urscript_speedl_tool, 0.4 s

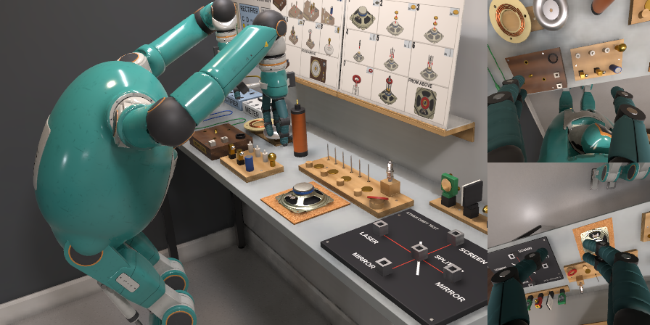R 31 457 1230, 0 100 0, -23 0 97, 54, tips 0 -41 146, 12 29 147, -12 29 147. L -86 484 1727, 0 100 0, 23 0 -97, 126, tips 0 75 145, 12 -74 147, -12 -74 147. Base. Camera 1527, -4 39 92, 99 10 0

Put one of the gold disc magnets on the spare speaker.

speedl(in_tool([0.000, 0.000, 0.000, 0.00, 0.00, 0.00]), a=5) # right
rq_move(203) # right
set_thumb([0.000, 0.040, 0.000]) # right
set_index([0.000, -0.014, 0.000]) # right
set_middle([0.000, -0.014, 0.000]) # right
speedl(in_tool([0.000, 0.000, 0.000, 0.00, 0.00, 0.00]), a=5) # left
rq_move(0) # left
set_thumb([0.000, 0.000, 0.000]) # left
set_index([0.000, 0.000, 0.000]) # left
set_middle([0.000, 0.000, 0.000]) # left
set_base([0.000, 0.000, 0.000])
